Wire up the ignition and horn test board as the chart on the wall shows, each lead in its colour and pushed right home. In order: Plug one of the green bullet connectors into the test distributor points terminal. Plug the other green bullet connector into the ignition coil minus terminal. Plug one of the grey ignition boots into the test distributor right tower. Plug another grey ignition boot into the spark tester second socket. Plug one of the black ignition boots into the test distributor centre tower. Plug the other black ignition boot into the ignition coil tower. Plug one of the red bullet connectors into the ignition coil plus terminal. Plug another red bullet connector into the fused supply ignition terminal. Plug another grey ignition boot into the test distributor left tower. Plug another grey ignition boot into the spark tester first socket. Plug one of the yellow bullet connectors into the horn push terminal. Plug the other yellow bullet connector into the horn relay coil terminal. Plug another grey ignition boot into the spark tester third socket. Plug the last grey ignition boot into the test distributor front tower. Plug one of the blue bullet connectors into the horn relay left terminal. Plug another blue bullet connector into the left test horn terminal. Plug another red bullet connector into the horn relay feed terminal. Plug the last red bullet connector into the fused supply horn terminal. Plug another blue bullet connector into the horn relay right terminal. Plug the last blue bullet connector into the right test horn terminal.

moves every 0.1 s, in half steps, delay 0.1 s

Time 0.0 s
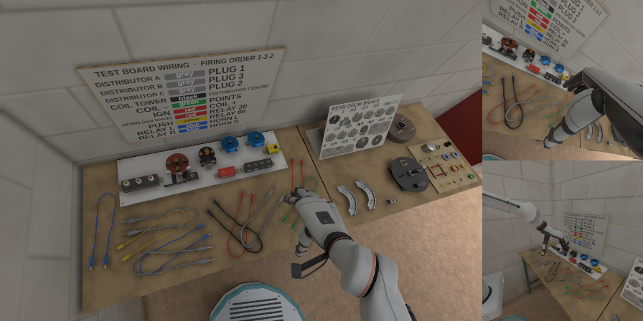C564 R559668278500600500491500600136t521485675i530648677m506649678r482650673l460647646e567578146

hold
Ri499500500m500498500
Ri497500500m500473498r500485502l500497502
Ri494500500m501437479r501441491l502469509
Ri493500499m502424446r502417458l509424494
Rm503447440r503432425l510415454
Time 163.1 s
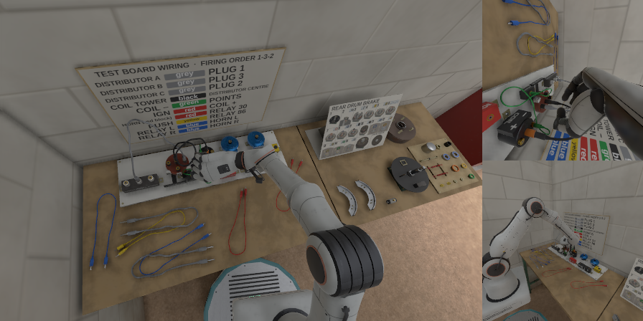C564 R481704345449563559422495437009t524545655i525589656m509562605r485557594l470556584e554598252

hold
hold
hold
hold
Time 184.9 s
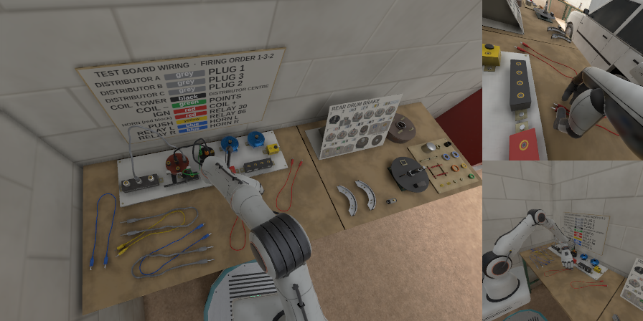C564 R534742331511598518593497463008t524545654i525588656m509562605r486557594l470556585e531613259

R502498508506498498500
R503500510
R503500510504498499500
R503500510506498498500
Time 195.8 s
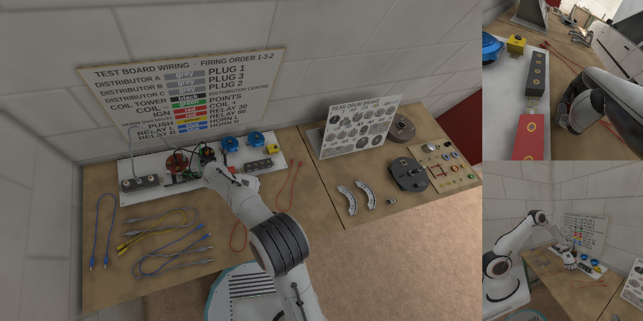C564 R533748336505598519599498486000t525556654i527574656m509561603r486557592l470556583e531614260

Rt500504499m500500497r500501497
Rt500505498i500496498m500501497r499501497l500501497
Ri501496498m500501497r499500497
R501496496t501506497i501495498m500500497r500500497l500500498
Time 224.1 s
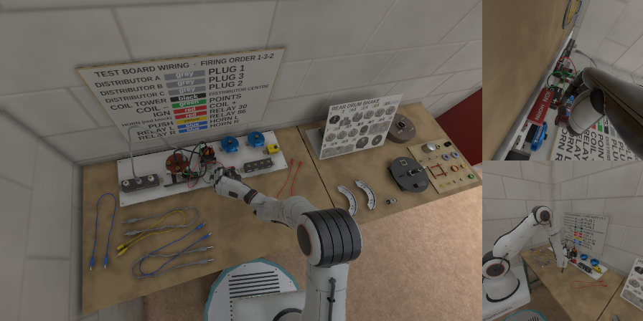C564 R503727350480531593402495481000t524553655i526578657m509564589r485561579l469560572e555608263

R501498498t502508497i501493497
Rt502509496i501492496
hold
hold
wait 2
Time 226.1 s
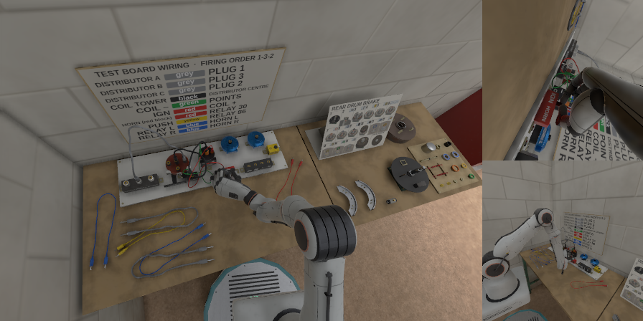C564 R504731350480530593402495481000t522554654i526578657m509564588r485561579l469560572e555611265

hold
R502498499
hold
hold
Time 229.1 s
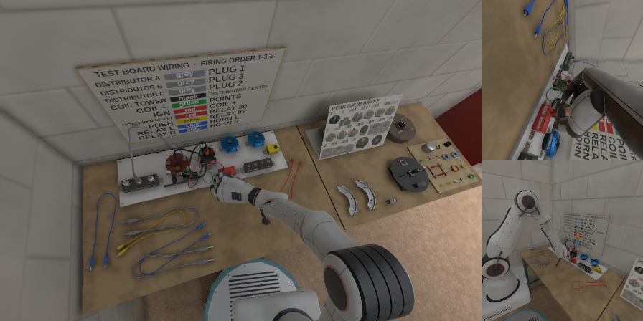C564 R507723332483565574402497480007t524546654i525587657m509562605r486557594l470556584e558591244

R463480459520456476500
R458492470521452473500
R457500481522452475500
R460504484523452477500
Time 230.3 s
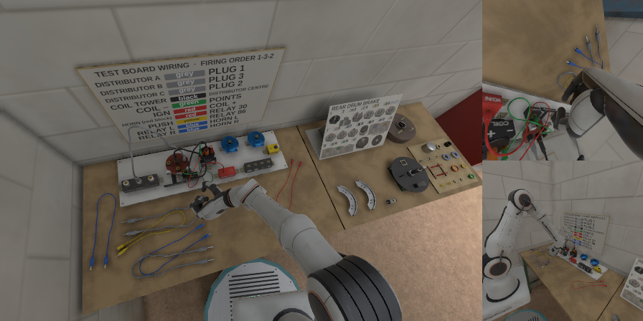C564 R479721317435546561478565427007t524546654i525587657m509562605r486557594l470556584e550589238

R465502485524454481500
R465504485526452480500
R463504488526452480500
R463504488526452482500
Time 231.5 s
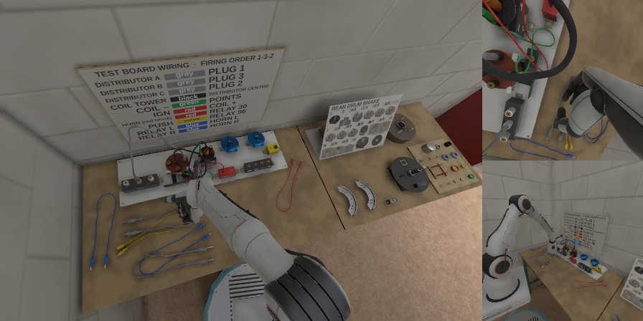C564 R453725307419558503558581503007t524546654i525587657m509562605r486557594l470556584e534593237

R457504487525452485500
R457502487525452485500
R457504487527452484500
R455506488527452484500
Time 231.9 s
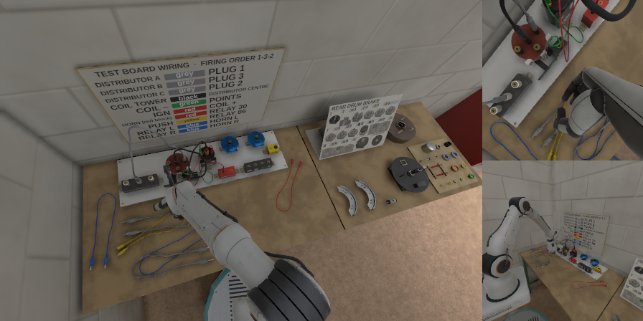C564 R444727304429569486559570541007t524546654i525587657m509562605r486557594l470556584e528596237

R454504486527452484500
R456504485527452484500
R456504485525452487500
R454504486525452487500
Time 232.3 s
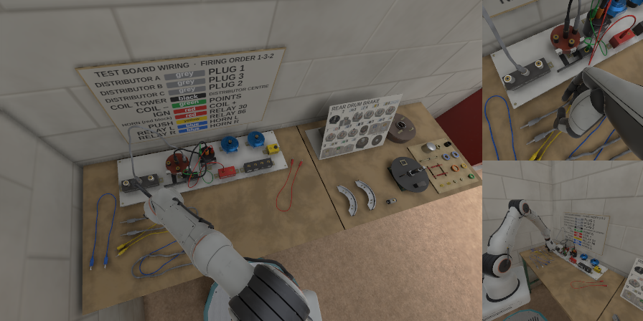C564 R435729300445580476545552573007t524546654i525587657m509562605r486557594l470556584e521599235

R454504486527452486500
R454502486527452486500
R456504484527452486500
R454506484527452486500
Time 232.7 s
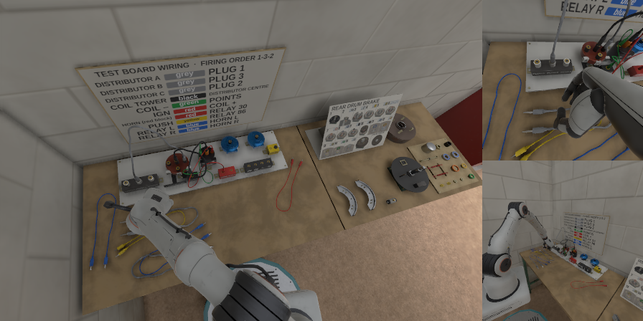C564 R425731298464590476517532593007t524546654i525587657m509562605r486557594l470556584e515602233

R453514480527452486500
R453522480526454488500
R466532483519466493500
R483540490510482497500
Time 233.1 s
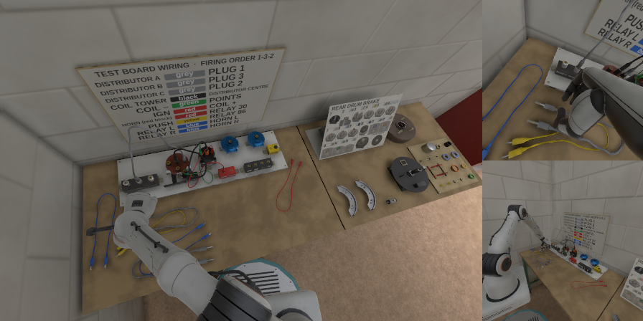C564 R416736294482597484485513598007t524546654i525587657m509562605r486557594l470556584e509606231

R495530495
hold
hold
hold
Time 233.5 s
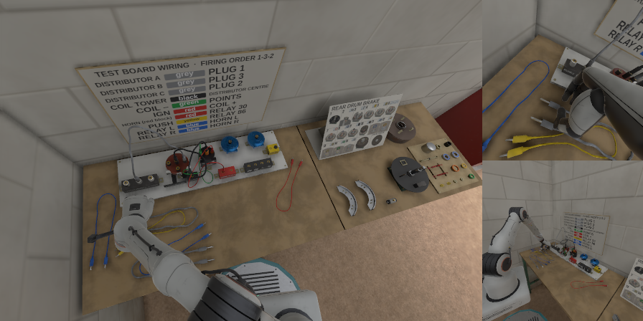C564 R414741293483597485480511597007t524546654i525587657m509562605r486557594l470556584e505610231

hold
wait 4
R504498499502500499500
hold
hold
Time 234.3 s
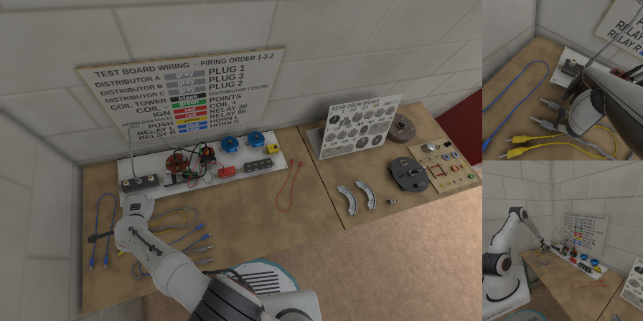C564 R414741293483598486480511597007t524546654i525587657m509562605r486557594l470556584e506610231

R502498499t500498500i500501499
R500500500t500497500i500503499
R498502501
R496504501500498500500
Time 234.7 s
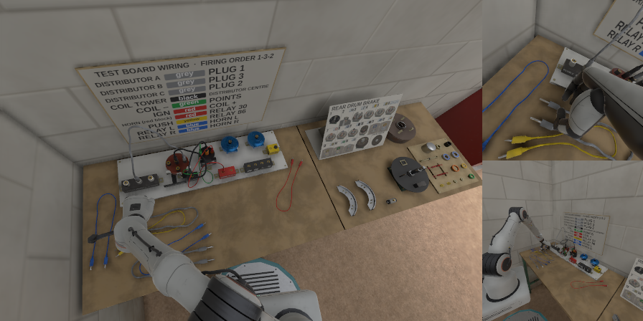C564 R414741294483598486480510598010t524544654i525589656m509562605r486557594l470556584e505610231

R496504499
R498506501
R498508501500500500500
R498510501
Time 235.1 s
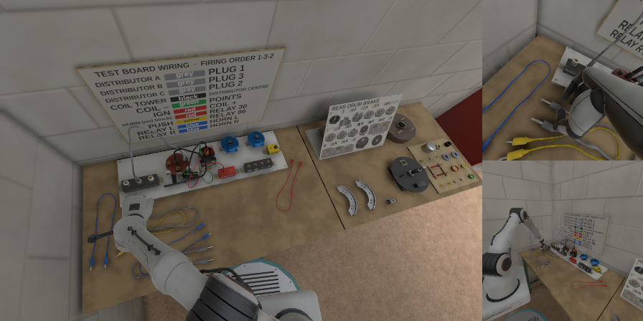C564 R413743294483598486479511597012t524543654i525590656m509562605r486557594l470556584e504611232

R499508498
R501508498
R502508499
R502510499
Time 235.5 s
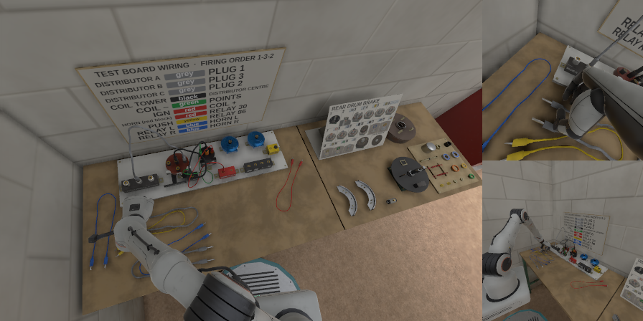C564 R413745294484598486480511597012t524543654i525590656m509562605r486557594l470556584e503613232

R502508499
R501506498
R501504498
R503506497
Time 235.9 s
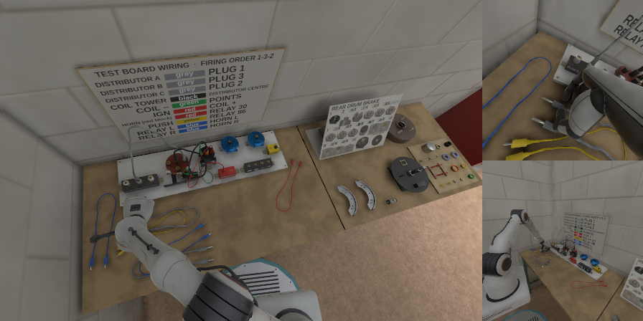C564 R413747294483598486480510597011t524543654i525590656m509562605r486557594l470556584e503614233

R501498498i499500501
Rt500500501i499500502
hold
hold
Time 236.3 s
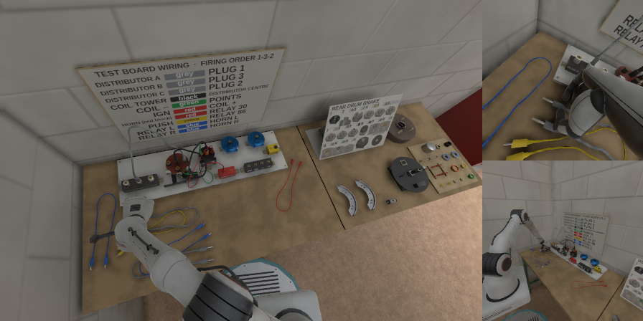C564 R413747294483598486480510597012t524543655i525590656m509562605r486557594l470556584e503614233

hold
hold
R503502497
hold
Ri499501501
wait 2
R503504497t500504499i500497500
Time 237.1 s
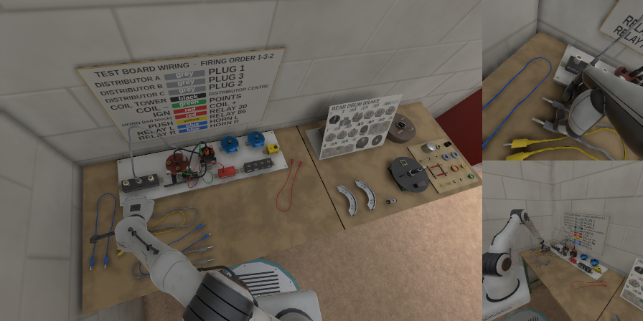C564 R413747294483598486480510597011t524543655i525590657m509562605r486557594l470556584e503614233

Rt500505499i500495500
R503506497
R503506497t500503500i500495500
Ri500495500
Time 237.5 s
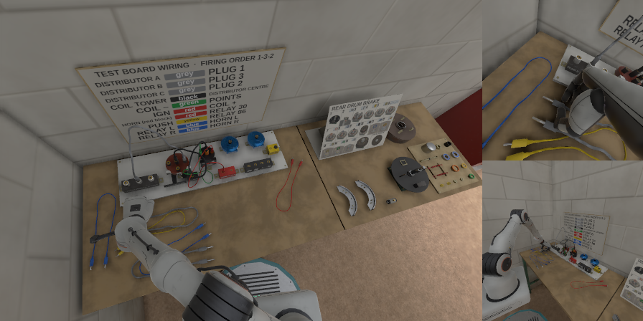C564 R413747294483598486479510597005t524547654i525586656m509562605r486557594l470556584e503614233

Rt500502500
R503504497t500503500i500496501
Rt500501499i500499500
Rt501505498i501496498m500500497r500501497l500500498
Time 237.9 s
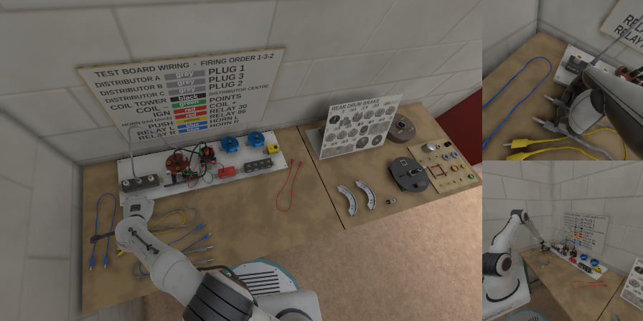C564 R413747294483598486479510597001t524549655i526581656m509562605r486557594l470556584e503614233

Rt502509495i502492495m500499495r500500496l501500496
Rt502510495i502491495r500500496
Rt501511496i501490496m500500495r500500496l501501496
Rm500500495r500500496l501501496
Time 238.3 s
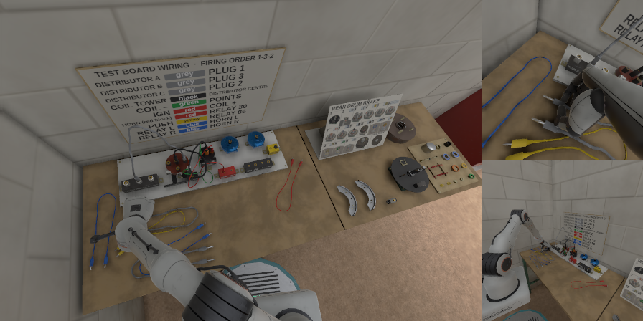C564 R413748294483598486479510597000t525551653i527580655m509561601r486557590l470556581e502614233

Rt501510496m500500496r500501496
Rm500500496r500501496l500501497
Rm500500496r500501496l500501497
R504498499t502512495i502488495m500501496r500501496l500501497
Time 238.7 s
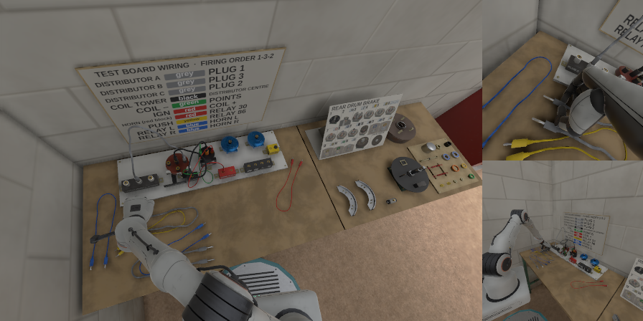C564 R413747294483598486479510597000t524551654i526580655m509561595r486558585l470557577e502614233

R504480499t502518491i503483491m500501497r500501497
R507456502503496497500t503519491i504483490m500502498r500502498l500501498
R518430513515486485500t503521490i504481489m500502498r499502498
R534420526527478471500t503519491i504483490r499502498l500501499
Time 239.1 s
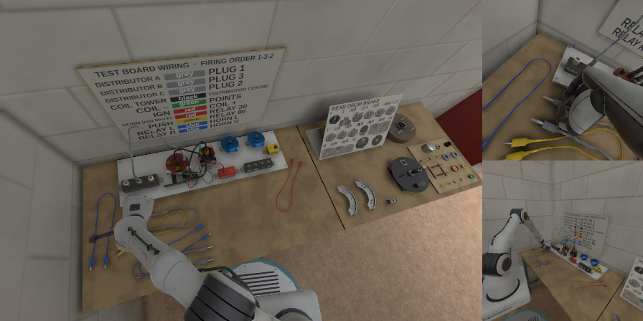C564 R413743294484598487479510597000t524551654i526579655m509563591r486559581l469558573e504612232

R541424534533474463500i504482490r499502498
R544432537535472461500t503520490i504481489
R542436538537472460500
R542436538538474460500
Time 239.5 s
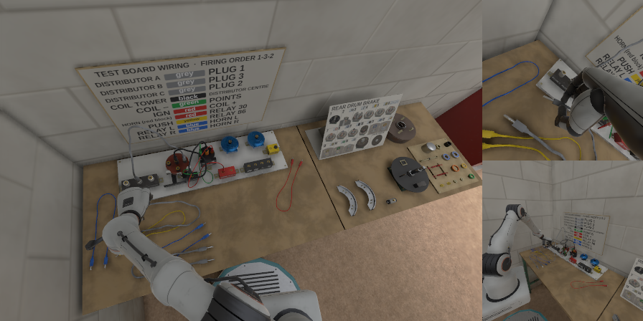C564 R422728303508599509461495592000t524552654i526579656m509564589r485561579l469559572e508605228

R539440543538474458500
R538448552538474458500
R534458561538474458500
R532466570538476458500
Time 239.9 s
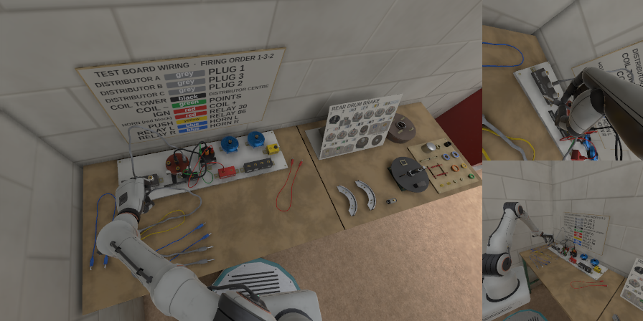C564 R432715314531587539441485579000t524552654i526579656m509564589r485561579l469559572e510602226

R529474573538478460500
R526478576540476457500
R524482578540476457500
R526486582540476459500
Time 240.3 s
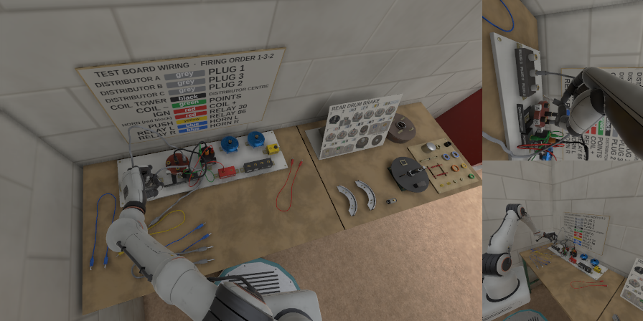C564 R438707332544560567423487563000t524552654i526579656m509564589r485561579l469559572e509606229

R523494579538476460500
R521504573537476462500
R515522554526480474500
R511532532515488487500
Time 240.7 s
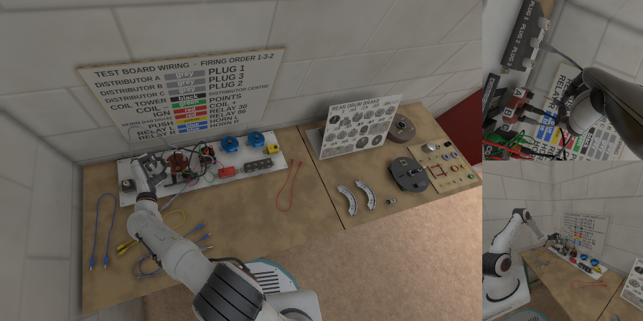C564 R443704350544526586411496546000t524552654i526579656m509564589r485561579l469559572e507613238

R506522515
hold
hold
hold
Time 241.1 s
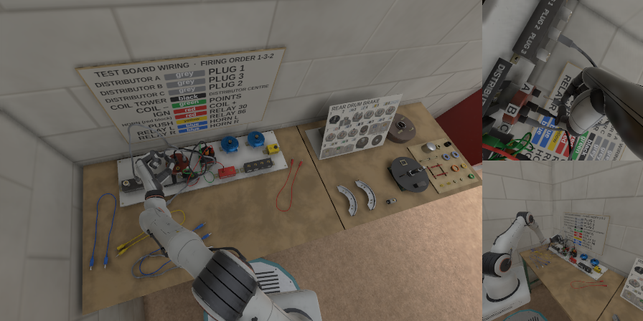C564 R443708355540517590409498541000t524552654i526579656m509564589r485561579l469559572e505618242

hold
hold
hold
hold
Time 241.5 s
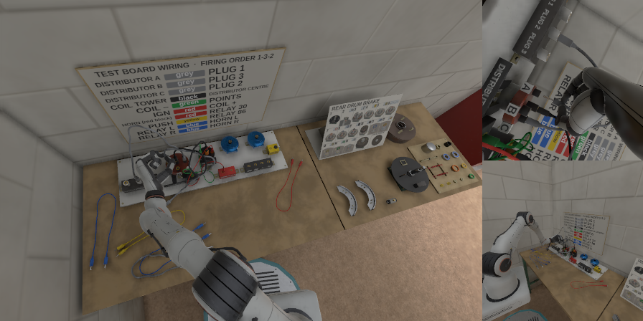C564 R443708355540518590409498541000t524552654i526579656m509564589r485561579l469559572e505618242

R504500499
R506504498502500499500
R505506496
R503506497
R501504498
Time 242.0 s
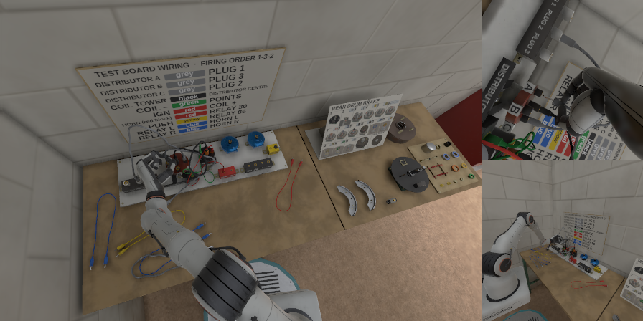C564 R444710355540517590409498541000t524552654i526579656m509564589r485561579l469559572e505619242

R502504499t503518492
R501502498t503514494i503485491m500500498r500501499l500500499
R501502498t502510496i502489494
R501504498t502509497m500500499
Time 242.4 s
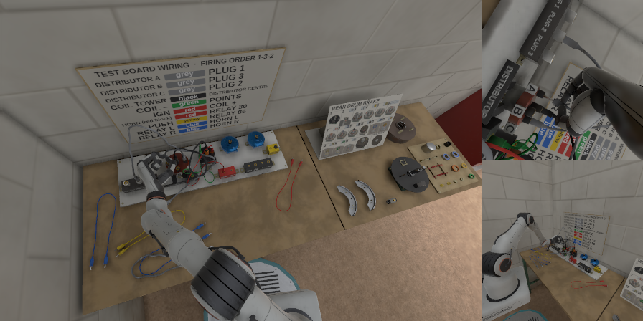C564 R444711355540517590409498541000t524552654i526579656m509564589r485561579l469560572e505620242

R502506499t501508497i502491495l501500500
R504506499m500500501
R504506499l501500501
R501504498
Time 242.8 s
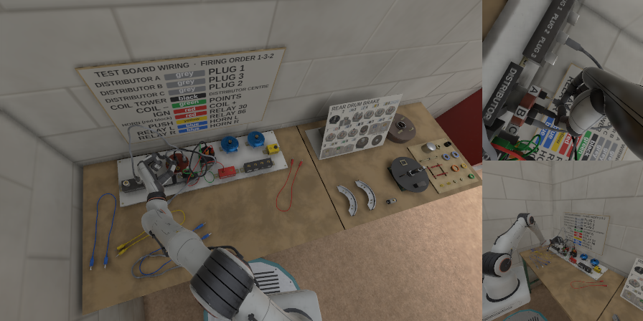C564 R444713355540517590409498541000t525551654i526579656m509564588r486562579l469560571e504621243

R501504498t502511496i502488494r500499500
R502496499t502514494i502486492
R504494499i503486492
hold
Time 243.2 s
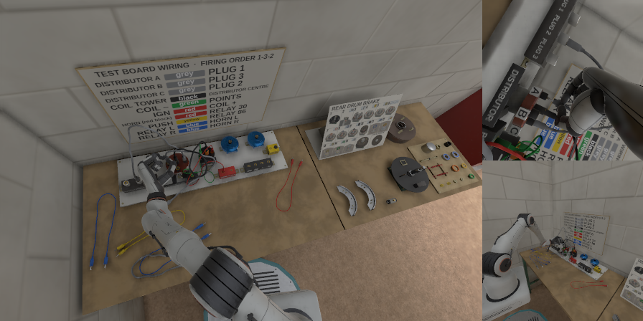C564 R444713355540517590409498541000t525551654i526579656m509564588r486561579l469560572e504621243

hold
Ri502485491
hold
R503500497t502516492i502483489
R503504495t502518491i501481488
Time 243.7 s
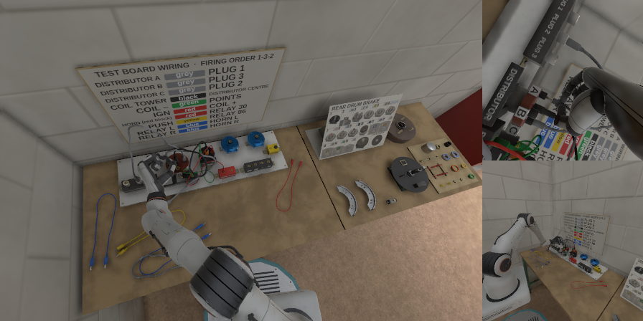C564 R444713355540517590409498541000t526552654i529579656m509564588r486561579l469559572e504621243

R501506496t502519491
R501510496t503518491
R503512497t503519491i504480487
R505512496
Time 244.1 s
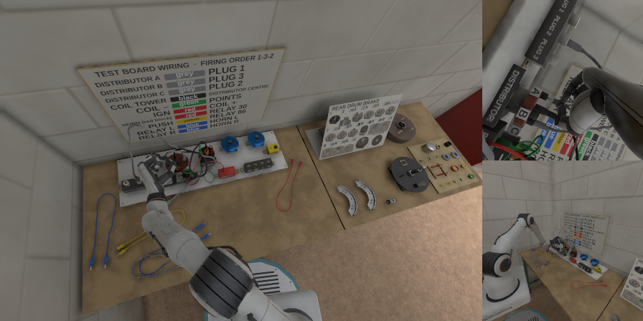C564 R444714354540517590409498541000t525552654i527579656m509564588r486561579l469559572e504622243

R505512496
R503514497
R505518496
R505520496
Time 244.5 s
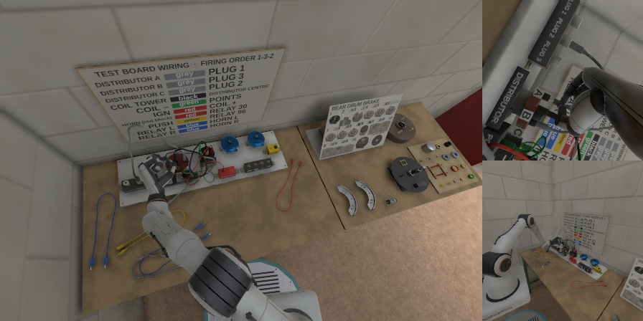C564 R444715354540517590409497541000t524552654i526580656m509564588r486561579l469559572e503623243

R506522498
R505524496
R505522496
R505520496
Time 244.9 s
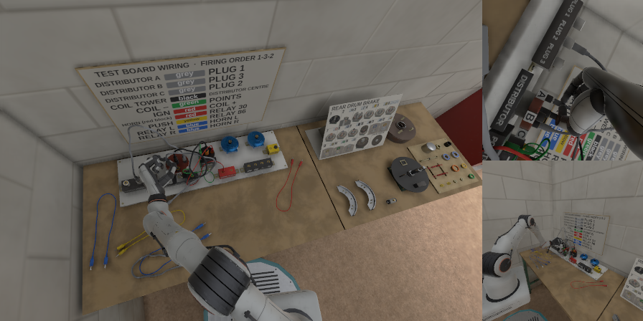C564 R444718354540517590409497541000t523552654i526580656m509564588r486561579l469559572e502624244

R507520496
R507522496
R507524496
Rt504519490i504480489
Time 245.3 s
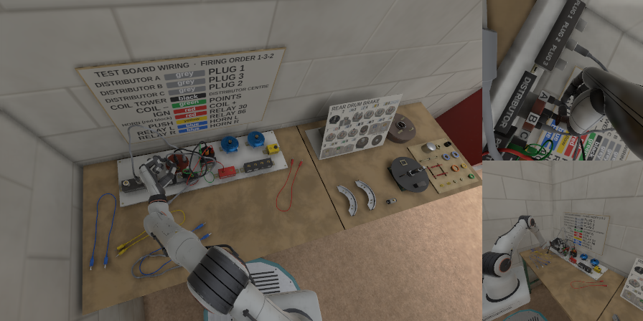C564 R444719354540517590409497541000t523552654i526580656m509564588r486561579l469559572e502625244

hold
hold
hold
hold
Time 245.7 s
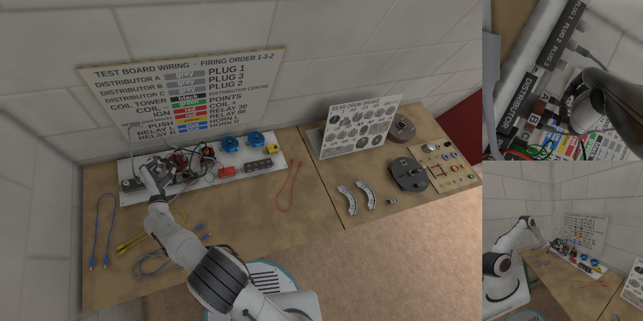C564 R444719354540517590409497541000t521553654i526580657m509564588r486561579l469559572e502626244

hold
hold
R505506496t505517492i503483490
R503496497500500500500t502507497i501492496
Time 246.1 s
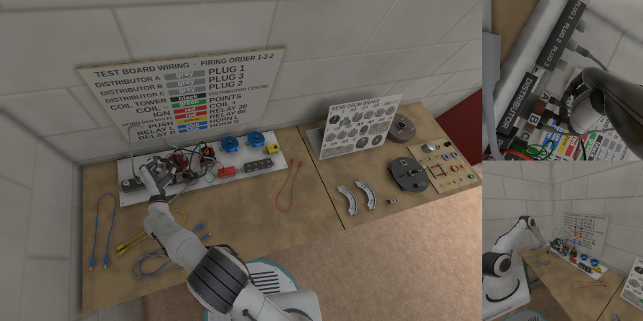C564 R444719354540517590409497541000t521553654i526580657m509564588r486561579l469559572e502626244

R503496497t500499500i501500500
R503496497500500500500i500501500
R500492494494500502500t500498500i500501500
R496488487487500506500t500498499i500501499
